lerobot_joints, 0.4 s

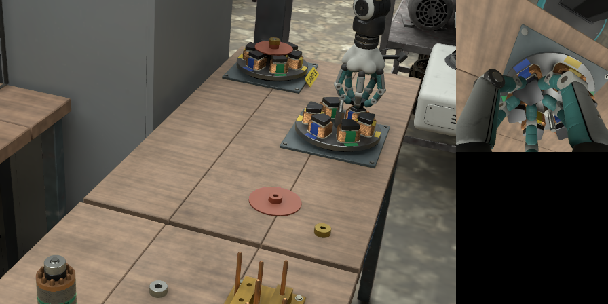R joints 35 23 141 -5 16 -91, 324 -190 954, -1 -2 -100, 48 88 -3, 36, tips 0 -28 145, 26 -7 145, 14 20 144, -15 20 144, -26 -8 145. Torso joints 804. Base. Camera 129 1565 1707, 26 -84 -47, -94 -32 6
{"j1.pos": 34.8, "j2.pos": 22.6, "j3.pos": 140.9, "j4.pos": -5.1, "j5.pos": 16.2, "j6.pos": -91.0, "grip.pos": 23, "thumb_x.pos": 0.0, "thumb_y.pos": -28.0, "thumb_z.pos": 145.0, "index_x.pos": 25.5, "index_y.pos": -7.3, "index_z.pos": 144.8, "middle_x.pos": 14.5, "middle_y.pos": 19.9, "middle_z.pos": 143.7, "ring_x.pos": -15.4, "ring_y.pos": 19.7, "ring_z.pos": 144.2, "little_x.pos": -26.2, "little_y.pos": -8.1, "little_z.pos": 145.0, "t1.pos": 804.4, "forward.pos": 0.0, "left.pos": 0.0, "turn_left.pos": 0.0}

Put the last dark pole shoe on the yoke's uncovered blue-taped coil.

{"j1.pos": 34.8, "j2.pos": 25.2, "j3.pos": 140.5, "j4.pos": -5.9, "j5.pos": 14.1, "j6.pos": -89.5, "grip.pos": 13, "thumb_x.pos": 0.0, "thumb_y.pos": -17.5, "thumb_z.pos": 140.1, "index_x.pos": 10.5, "index_y.pos": -9.3, "index_z.pos": 138.8, "middle_x.pos": 9.0, "middle_y.pos": 13.7, "middle_z.pos": 139.9, "ring_x.pos": -9.4, "ring_y.pos": 13.7, "ring_z.pos": 140.2, "little_x.pos": -11.0, "little_y.pos": -8.6, "little_z.pos": 138.7, "t1.pos": 804.5, "forward.pos": 0.0, "left.pos": 0.0, "turn_left.pos": 0.0}
